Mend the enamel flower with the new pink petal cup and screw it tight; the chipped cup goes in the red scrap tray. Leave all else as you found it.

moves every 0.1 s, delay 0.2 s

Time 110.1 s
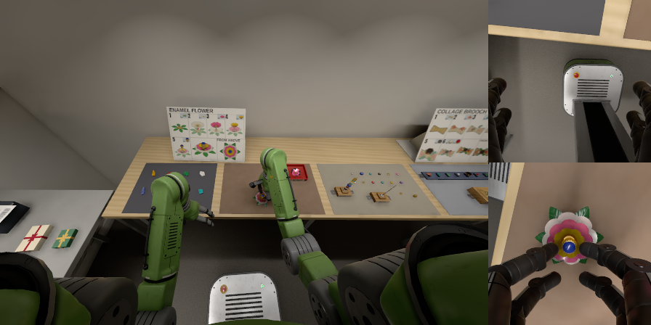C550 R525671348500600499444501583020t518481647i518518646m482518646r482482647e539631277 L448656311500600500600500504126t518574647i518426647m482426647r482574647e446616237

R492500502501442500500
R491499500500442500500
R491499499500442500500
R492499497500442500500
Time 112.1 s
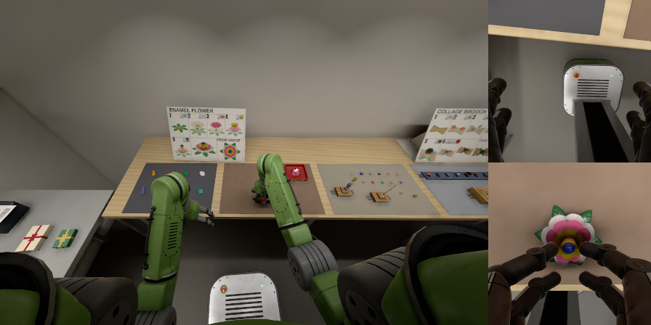C550 R522671341500600500600500509021t518481647i518518646m482518646r482482647e540617267 L448656311500600500600500504126t518574647i518426647m482426647r482574647e446616238

R501500499
R500499499501499500500
hold
hold
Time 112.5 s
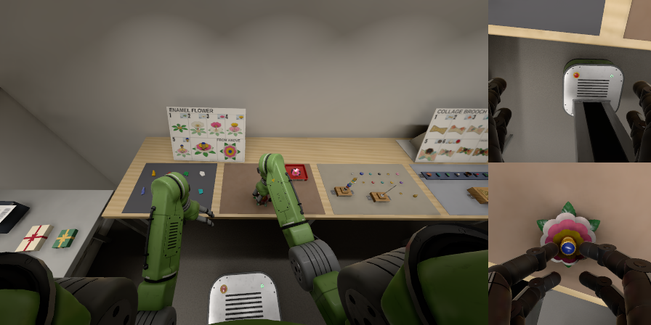C550 R523671342500600500593500538020t518481647i518518646m482518646r482482647e541616267 L448656311500600500600500504126t518574647i518426647m482426647r482574647e446616238

R500500498
R500501498t500503500i500498500m500498500r500503500
Rt500505500i500496500m500496500r500505500
Rr500505500
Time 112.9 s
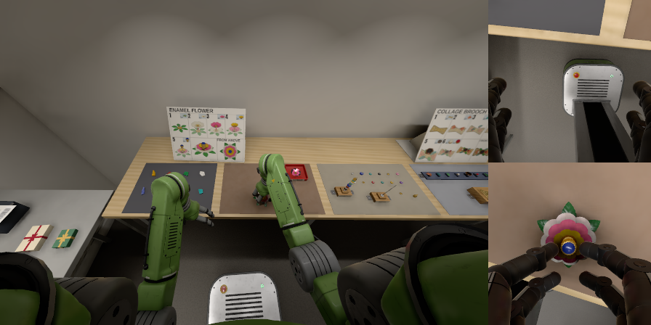C550 R523671341500600500593500538020t518481647i518518646m482518646r482482647e541616267 L448656311500600500600500504126t518574647i518426647m482426647r482574647e446616238

Rt500505500i500496500m500496500r500505500
Rt500499500i500501500m500496500r500505500
Rt500499500i500501500m500496500
Rt500503499i500497499m500499500r500502499
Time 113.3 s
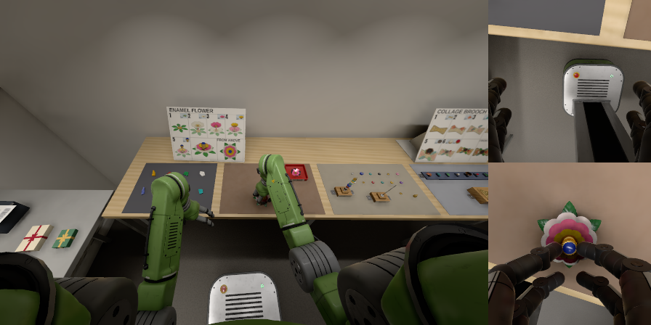C550 R523671341500600500593500538013t518486647i518515647m482514646r482488647e541617267 L448656311500600500600500504126t518574647i518426647m482426647r482574647e446616238

Rt500508498i500492498m500495498r500506497
Rt500511496i500487495m500491495r500510494
Rt500510496i500486495m500490495r500511495
Rt500506498i500491497m500497499r500503499
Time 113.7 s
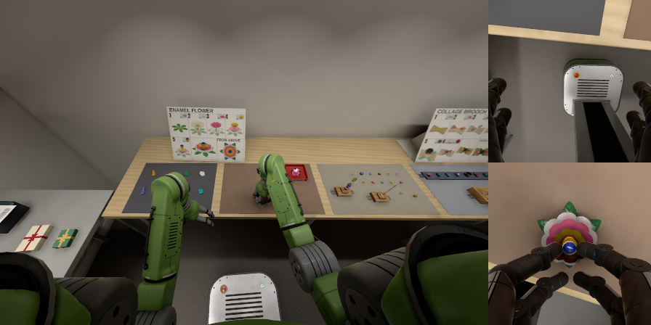C550 R523671341500600500593500538012t518487647i518514646m482509645r482493645e541617267 L448656311500600500600500504126t518574647i518426647m482426647r482574647e446616238

R500502499i500492498m500499500r500502500
R500504499499502500500i500494498
R499504499499511500500m500498499
R497504498499523500500
